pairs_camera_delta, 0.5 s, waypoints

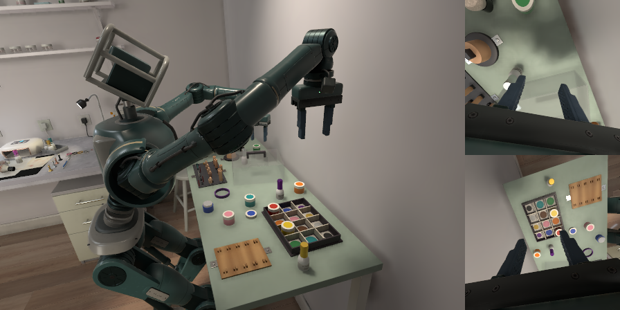R 210 -59 668, 7 91 42, -98 14 -15, 57. L 131 -84 1296, 7 92 39, 89 13 -45, 56. Base. Camera 596, -7 -91 -41

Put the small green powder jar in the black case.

R: position x=+0 y=+0 z=+0 | L: position x=+2 y=-1 z=+153 rotation rx=+1.0 ry=-0.2 rz=-1.0 | base forward=+0 left=+0 turn_left=+0.0
